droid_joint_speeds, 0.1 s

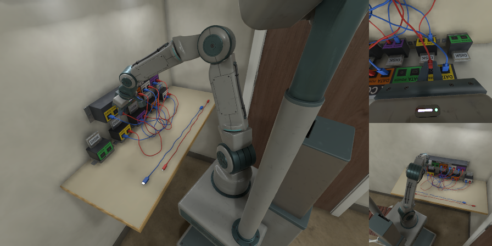R joints 27 17 45 107 -22 33 14, 602 114 202, 48 13 -87, -27 96 -1, 11. Torso joints 472. Base. Camera -93 442 676, 52 -58 -62, -77 -64 -4

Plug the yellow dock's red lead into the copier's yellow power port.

[0.08, 0.03, 0.06, -0.01, 0.07, -0.04, -0.10, 1.00, 0.000, 0.000, 0.000, 0.00]
